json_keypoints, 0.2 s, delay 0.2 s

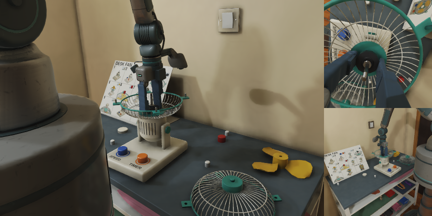R 483 241 181, 8 2 -100, 98 18 8, 49. Base. Camera 12 -460 464, 54 77 -33, 81 -59 -4
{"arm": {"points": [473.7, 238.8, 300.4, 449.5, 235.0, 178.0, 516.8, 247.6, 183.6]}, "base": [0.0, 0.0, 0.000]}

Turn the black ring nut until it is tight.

{"arm": {"points": [472.5, 228.5, 300.4, 455.0, 239.7, 178.6, 503.3, 205.8, 182.9]}}
